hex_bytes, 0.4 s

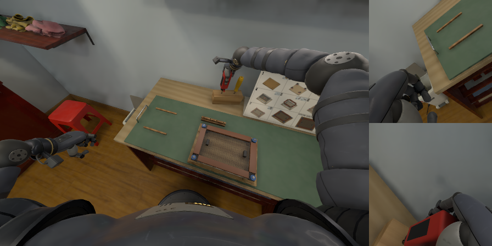R 245 460 641, 5 100 2, 7 -2 100, 37, tips 12 19 125, 21 70 125, 5 72 126, -13 63 120, -28 67 109. L -404 499 212, 1 100 0, -29 0 -96, 8, tips 17 -30 107, 18 -63 108, 6 -44 74, -10 -40 66, -21 -39 59. Base. Head 0 55. Camera 1456, 0 82 57, 100 0 0

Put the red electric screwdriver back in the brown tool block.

80080080080080080080780771381E8048AD81280089A8137F888680B7FF87B800800800800800800800EB3800800800800800800800800800800800800800800800800800800800800
